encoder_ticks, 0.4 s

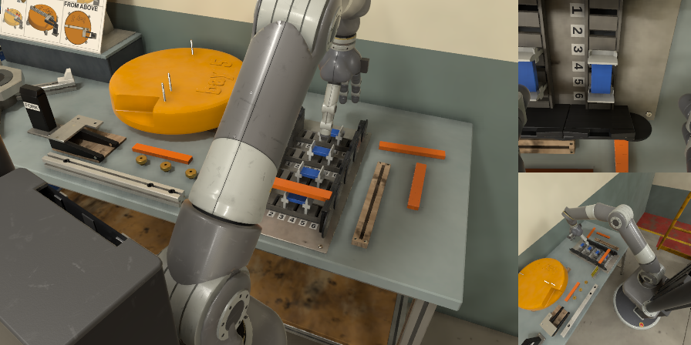R joints -4 37 14 73 -33 83 -20, 700 136 100, 3 -1 -100, 97 24 3, 144, tips 0 -84 179, 30 94 177, 0 83 180, -30 94 177. Torso joints 654. Base. Camera -173 -279 672, 62 47 -63, 60 -80 0
2004,2469,2204,2875,1667,2988,1822,144,0,-84,179,30,94,177,0,83,180,-30,94,177,654,0,0,2048

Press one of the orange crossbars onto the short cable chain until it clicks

2004,2468,2203,2873,1666,2992,1820,151,0,-87,176,30,84,178,0,83,178,-30,84,178,654,0,0,2048
